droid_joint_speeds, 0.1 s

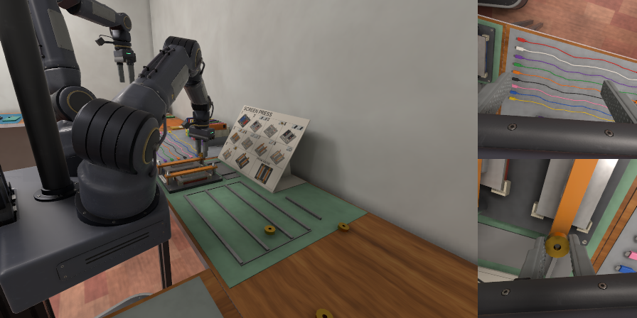R joints -42 76 -9 57 -8 60 31, 498 171 69, 0 0 -100, -23 97 0, 27. L joints 15 -1 -16 85 -17 85 -32, 321 482 364, 0 0 -100, 0 100 0, 110. Torso joints 562. Base. Camera -60 -624 408, 66 66 -35, 72 -69 4

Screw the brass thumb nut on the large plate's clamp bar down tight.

[-0.22, 0.00, -0.43, 0.12, 0.46, -0.14, 1.90, 0.81, 0.00, 0.00, 0.00, 0.00, 0.00, 0.00, 0.00, 0.00, 0.000, 0.000, 0.000, 0.00]
